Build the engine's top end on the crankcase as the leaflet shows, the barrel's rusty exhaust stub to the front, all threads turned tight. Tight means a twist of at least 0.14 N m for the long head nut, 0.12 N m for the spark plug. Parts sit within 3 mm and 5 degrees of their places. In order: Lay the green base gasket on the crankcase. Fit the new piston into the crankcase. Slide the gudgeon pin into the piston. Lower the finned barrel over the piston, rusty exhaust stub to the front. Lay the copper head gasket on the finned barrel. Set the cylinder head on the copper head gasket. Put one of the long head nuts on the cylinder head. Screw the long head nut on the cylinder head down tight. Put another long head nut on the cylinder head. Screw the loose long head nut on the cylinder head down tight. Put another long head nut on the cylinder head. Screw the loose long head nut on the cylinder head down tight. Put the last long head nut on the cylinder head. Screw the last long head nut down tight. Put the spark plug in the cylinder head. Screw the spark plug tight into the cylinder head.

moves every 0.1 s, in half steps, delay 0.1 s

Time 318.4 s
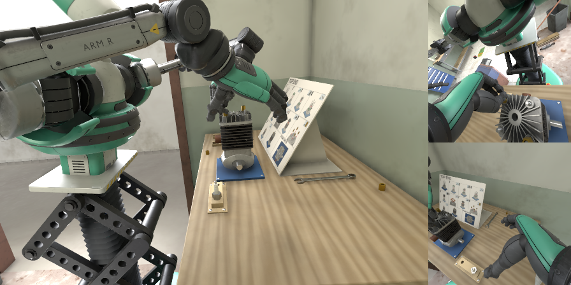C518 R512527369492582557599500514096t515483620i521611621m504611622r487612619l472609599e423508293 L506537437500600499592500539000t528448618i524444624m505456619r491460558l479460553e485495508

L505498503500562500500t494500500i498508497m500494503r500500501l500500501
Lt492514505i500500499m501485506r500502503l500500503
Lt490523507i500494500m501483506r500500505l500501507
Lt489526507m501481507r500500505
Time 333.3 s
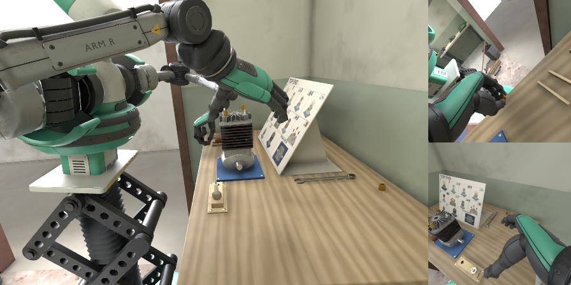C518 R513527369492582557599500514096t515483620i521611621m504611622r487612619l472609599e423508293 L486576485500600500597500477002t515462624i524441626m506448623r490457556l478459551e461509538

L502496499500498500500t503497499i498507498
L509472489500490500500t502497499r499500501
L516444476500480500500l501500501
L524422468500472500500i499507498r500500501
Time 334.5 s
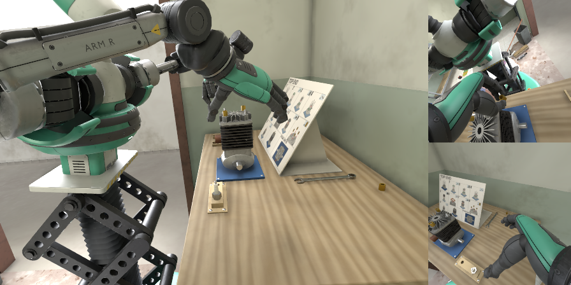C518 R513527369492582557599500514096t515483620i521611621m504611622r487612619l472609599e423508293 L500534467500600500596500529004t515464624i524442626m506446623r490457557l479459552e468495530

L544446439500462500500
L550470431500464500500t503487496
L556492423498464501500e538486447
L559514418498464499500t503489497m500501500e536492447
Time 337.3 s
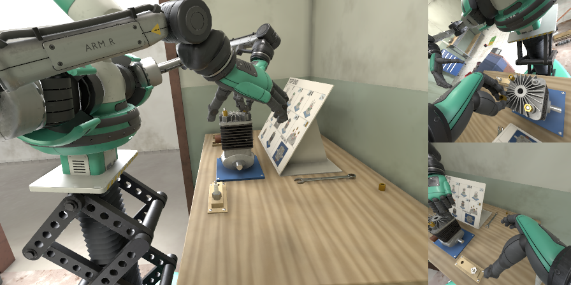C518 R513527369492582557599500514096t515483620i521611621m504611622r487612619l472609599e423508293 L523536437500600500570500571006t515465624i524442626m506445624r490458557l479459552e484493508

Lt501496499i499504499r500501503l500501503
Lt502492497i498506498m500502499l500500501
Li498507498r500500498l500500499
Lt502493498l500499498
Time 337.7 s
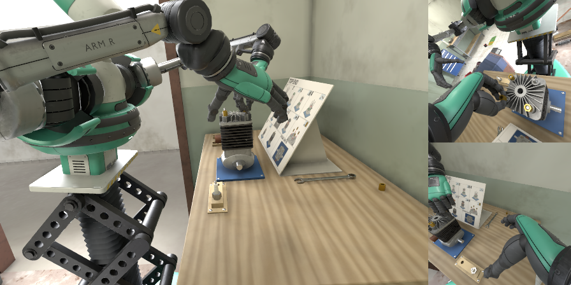C518 R513527369492582557599500514096t515483620i521611621m504611622r487612619l472609599e423508293 L523536437500600500570500571005t515464624i524442626m506446624r490459560l478460554e484493508

Lt502490497i498509497m500502499r500499497l500499498
Lt502487496i498510496m500503499l500499498
L500500500t502488496r500499498
L498502499t502489497m500502500
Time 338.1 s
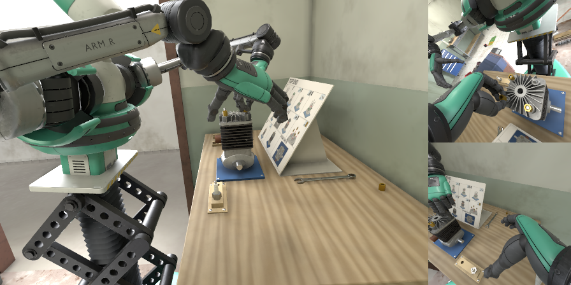C518 R513527369492582557599500514096t515483620i521611621m504611622r487612619l472609599e423508293 L523536437500600500570500571003t515463624i524442626m506447623r490458557l478458552e484493508

L498504499t503490497i499508497m500501500
L498506499
L499506498t503494499i499505499m500498501
Lt503495499m500497501r500500501
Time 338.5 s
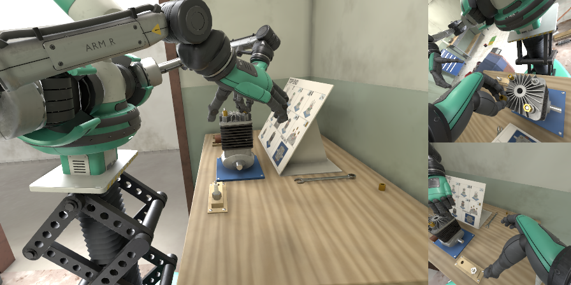C518 R513527369492582557599500514096t515483620i521611621m504611622r487612619l472609599e423508293 L523537437500600500570500571004t515464624i524442625m506447624r490457556l478458551e484493509

Lm500498501l501500501
Lr500501502l501501501
Lt502496499i499504499m500499500l501501502
L498504499500508500500t501497499i499503499
L498502501500546500500t500499500i500501500l500499500e518498461
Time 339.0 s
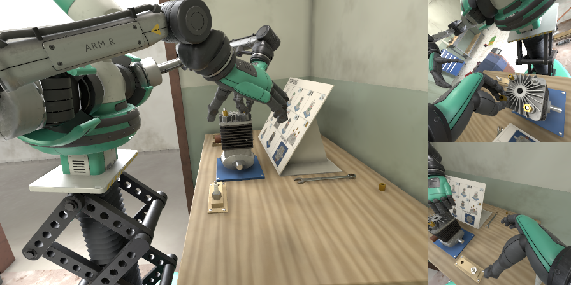C518 R513527369492582557599500514096t515483620i521611621m504611622r487612619l472609599e423508293 L523537437500600500570500571006t515465625i524442626m506445624r490458558l479459553e484493509

L498500501500580500500t500501500i500499500r500499499l500499499
L498500499500564500500i500499500m500499500
L498500499t500502499i500498499m500498500
L497498503500506500500t500502499m500497500
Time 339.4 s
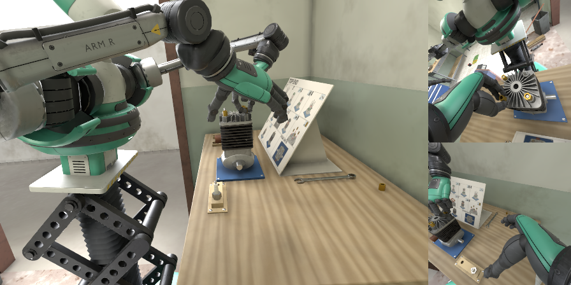C518 R513527369492582557599500514096t515483620i521611621m504611622r487612619l472609599e423508293 L522537436500600500592500539009t515467625i524441626m506444624r490457558l478458552e488494499

Lt500505500i500494500m500494501r500501501l500501501
Li500495500m500494501r500500503l500500502
Lt500502500r500502506l500502505
Lm500498500l500501503
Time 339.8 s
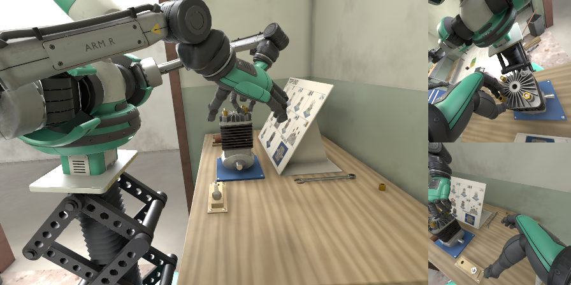C518 R513527369492582557599500514096t515483620i521611621m504611622r487612619l472609599e423508293 L522537437500600499593500536019t515471624i524436626m506438625r490458559l478459553e488494499

Li499500500r500501504l500500503
Lm500499500l501500502
Li500501500r500500502
L500498500
Ll500501501
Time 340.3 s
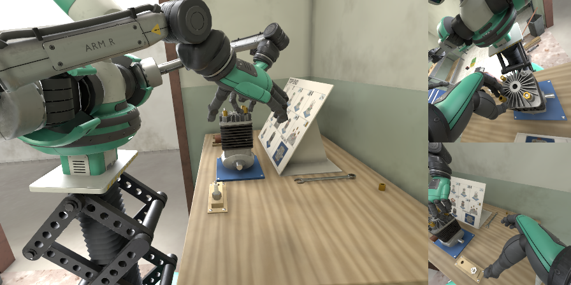C518 R513527369492582557599500514096t515483620i521611621m504611622r487612619l472609599e423508293 L522537437500600500593500537020t515471624i524436625m506436625r490460566l479460558e488494499

hold
hold
L501498502500452500500e483494541
L500498500502406499500
Re500500500 L499498502500386500500e449488595
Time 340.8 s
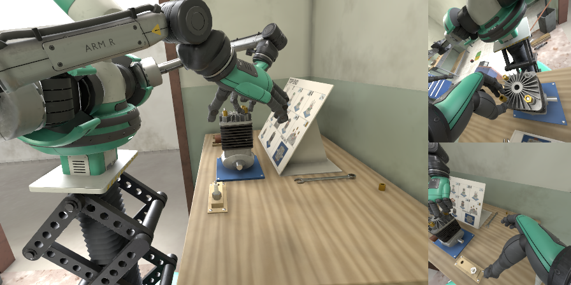C518 R513527369492582557599500514096t515483620i521611621m504611622r487612619l472609599e423507293 L522536436500600500577500564020t515471624i524436625m506436625r490460566l479461559e485493507

L497502503500384500500
L499500502498382501500e433478585
L498498501498384501500
L498498499499390498500
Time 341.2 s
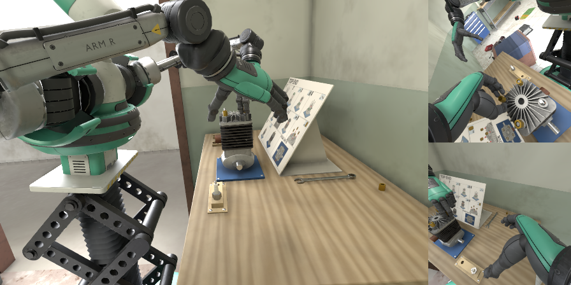C518 R513527369492582557599500514096t515483620i521611621m504611622r487612619l472609599e423508293 L522537437499600501504499600020t515471624i524436625m506436625r490460566l479461559e472489523

L498500499499396498500e443450532
L498500499499402498500
L498498501499406498500
L500500500500410500500e472428475
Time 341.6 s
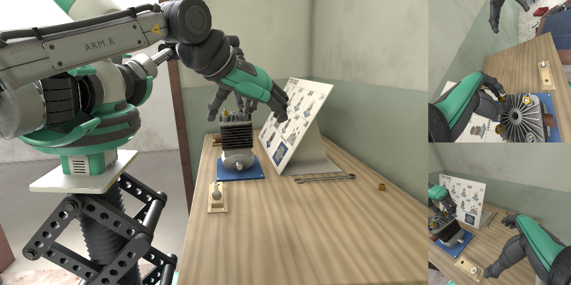C518 R513527369492582557599500514096t515483620i521611621m504611622r487612619l472609599e423508293 L522537437500600500444500583020t515471624i524436625m506436625r490460566l479461559e464480527

L500500500500410500500e490442466
L500500500500406500500e510468464
L500498500499400498500
L500500500502392499500
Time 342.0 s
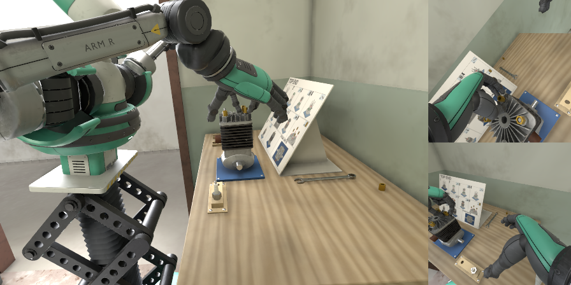C518 R513527369492582557599500514096t515483620i521611621m504611622r487612619l472609599e423508293 L522537437499600499405499530020t515471624i524436625m506436625r490460566l479461559e462469521

L499496498502386499500
L499498498502384499500e530456385
L498500499502384501500
L498500501502384501500e529484389
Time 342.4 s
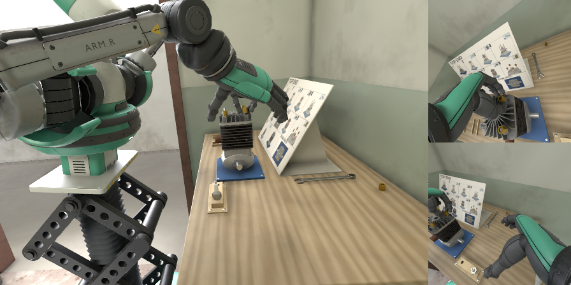C518 R513527369492582557599500514096t515483620i521611621m504611622r487612619l472609599e423508293 L522536437500600499418500443020t515471624i524436625m506436625r490460566l479461559e468459497

L498500499502412501500
L498500499502456501500
L496502501501488502500
hold
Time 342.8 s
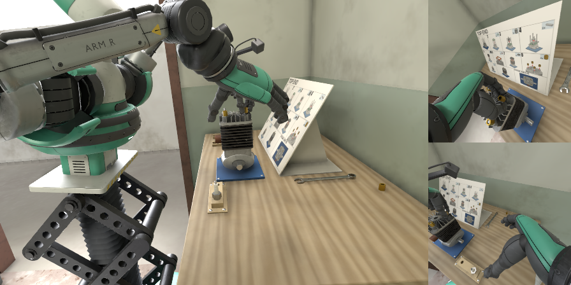C518 R513527369492582557599500514096t515483620i521611621m504611622r487612619l472609599e423508293 L522536437500600500447500415020t515471624i524436625m506436625r490460566l479461559e471459486

hold
hold
hold
hold
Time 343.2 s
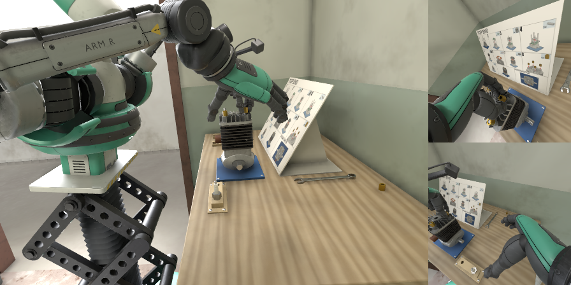C518 R513527369492582557599500514096t515483620i521611621m504611622r487612619l472609599e423508293 L522536437500600500447500415020t515471624i524436625m506436625r490460566l479461559e471459486

L502496499t500497500i500504500m500503500
L504494499t500496500i500505500m500505500
L503494497t500496500i500506500m500505500
L501498498500508500500t500496500m500504500
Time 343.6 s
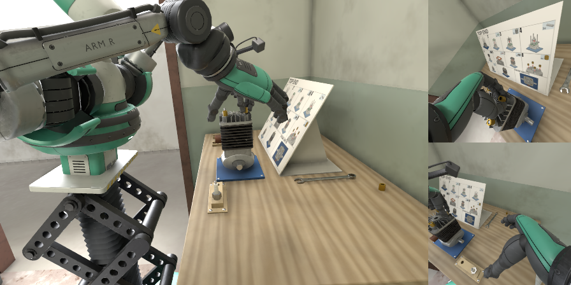C518 R513527369492582557599500514096t515483620i521611621m504611622r487612619l472609599e423508293 L522535437500600500447500415012t515467624i524441626m506440625r490460566l479461559e471459486

L500500500500546500500t500497500
L501500502498588501500t501494498i499504498m500503498e477502578
L499500502498610501500t501487495i498507497m500507496r500500497l501499498
L499500502500616500500t501481492i498509496m500509495e471528611
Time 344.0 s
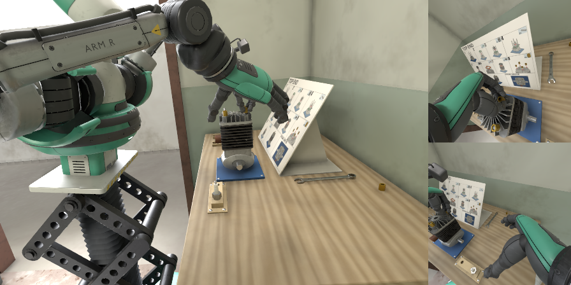C518 R513527369492582557599500514096t515483620i521611621m504611622r487612619l472609599e423508293 L522536437499600500411499454006t517465624i523445624m506442625r490460565l479461559e468460500

L501500502499616498500t500480492m500509496r500500497l501500497
L501500502498614499500t500478491i498508497m499511495r500500497l500500498e473556606
L502500501498608501500t499477490l500500498
L503500503498602501500t498479492i499506498m500512495r500500497l500500498
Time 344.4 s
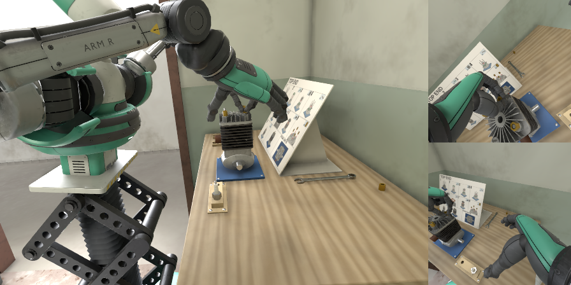C518 R512527369492582557599500514096t515483620i521611621m504611622r487612619l472609599e423508293 L522536436499600500403499524001t518462623i522448623m505443624r490460562l479460556e464467516

L503500503498596501500t497482492r500500497l500499498
L504500501498594501500t496484493i500504499m500511495l500499498e515582537
L506500500498594501500t494487495i500501500m499509496r500499497l500499498e534600521
L506500500498600501500t493490496i500499500m499506497l500499498e545606505
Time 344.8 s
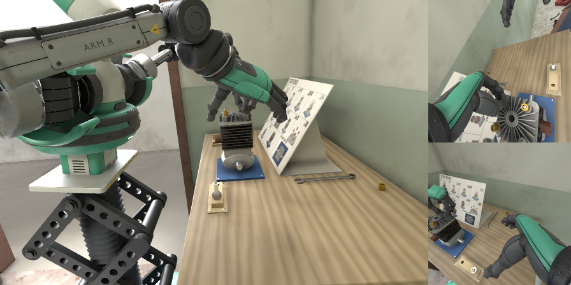C518 R512527369492582557599500514096t515483620i521611621m504611622r487612619l472609599e423507293 L521536437500600501441499581000t519462623i523450623m506443625r491460559l479459553e464481528

L507500502498606501500t492494498i500497501m500504498r499499498
L506500500499612502500t493496498i500496501m501503498r499499499l500499499
L506500498499616502500
L507500496497618503500i500499500m500505498r500498499e564520420
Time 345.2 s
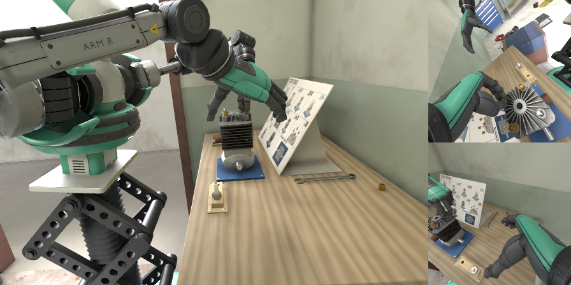C518 R512527369492582557599500514096t515483620i521611621m504611622r487612619l472609599e423508293 L521536437500600501514499599004t518463623i523446624m506442625r490458556l478458551e474498525

L505500496499616502500t493491497i500504499m499506498e560506409
L503500495499616502500t494485495i499507498m499507497r500499500e554494400
L503498495501602502500t496488496i499506498m500506498
L500500494501524502500t500496499i499501499m500502499e511494474
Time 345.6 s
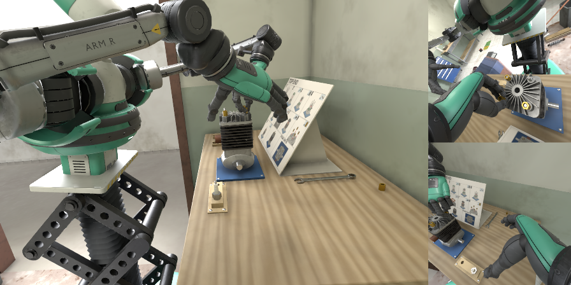C518 R513527369492582557599500514096t515483620i521611621m504611622r487612619l472609599e423508293 L522536438500600500587500550004t516464624i524445625m506442625r490457556l478458551e488499503

L500500494500440500500t501501500i500498500m500500499
L499500496500394500500t501502500i500498500m500498500e455496587
L499500498501384502500t501502500i499498500
L499500498499384502500t500502500i499498500m500497501e439484583
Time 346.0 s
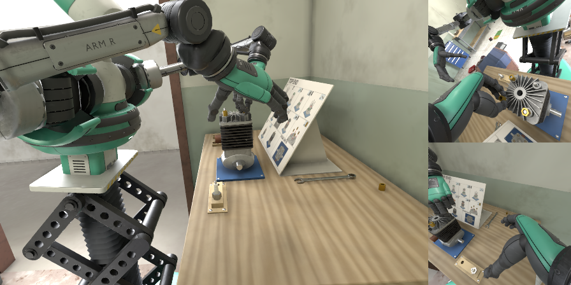C518 R513527369492582557599500514096t515483620i521611621m504611622r487612619l472609599e423507293 L522537437500600501544499590010t517467624i524442625m506441625r490457556l478458551e480498517

L499500498498386501500t500503500i499497500m500496500
L498498499500390500500t501502499i500498500m500497500
L498496499500394500500t501501499e447454539
L498498499499400498500t500500499i500498500m500498500r500501501l500501501
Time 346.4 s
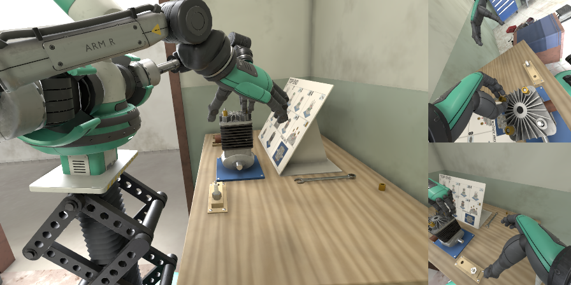C518 R513527369492582557599500514096t515483620i521611621m504611622r487612619l472609599e423507293 L522537437499600501466499594016t517470623i523439625m506438625r490457556l478458551e469492528

L500498500499402498500t499500501i500497500r500502504l501502503e473448502
L500500500500402500500t498500501l501502506
L502498499500400500500t498501501r500502504l500500504e501442468
L502496499500398500500r500501505l500501502
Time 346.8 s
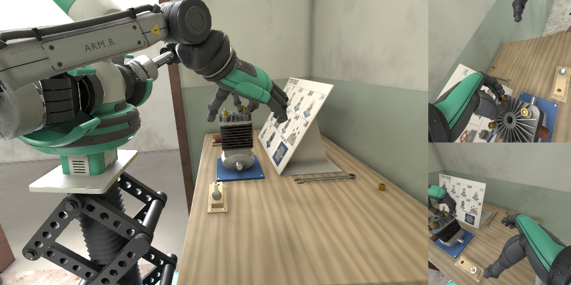C518 R513527369492582557599500514096t515483620i521611621m504611622r487612619l472609599e423508293 L522536437499600500413499550018t516470624i523437625m506436625r490459560l478460556e465481526

L502496499500392500500l500500502
L500498500502386499500t500498500i500501500m500502500r500500504l501501503e534442412
L502498499502384499500t500495500i500504500m500504500
L502498499502384499500m500504500e536458391
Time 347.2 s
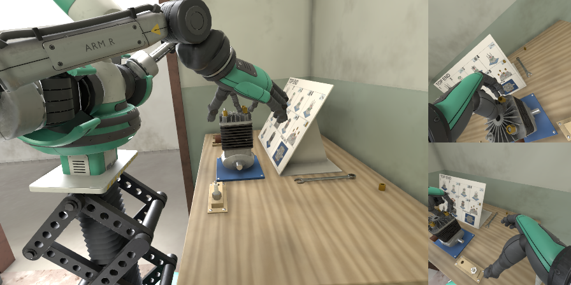C518 R513527369492582557599500514096t515483620i521611621m504611622r487612619l472609599e423508293 L522536437500600499404500473016t515469624i523438625m506438625r490460565l479461559e471470510

L499498498502384501500t500498500i500504500m500504500
L498498501502398501500t500497499i500501500m500501500
L498500501502476501500t501486495i499505498m500505497r500499498l500500499e507496475
L498502501501560502500t503474489i498511495m499512494r500500497l500500497
